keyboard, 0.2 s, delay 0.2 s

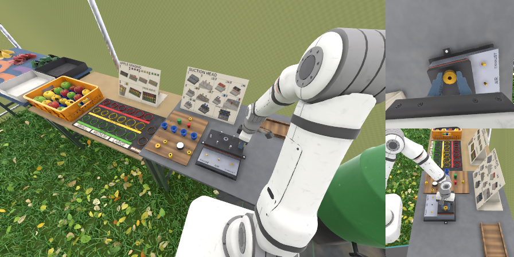R 259 621 418, 0 100 0, -54 0 -84, 29. Base. Camera 737, 0 76 64, 100 0 0

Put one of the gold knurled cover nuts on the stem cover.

> f3 x29
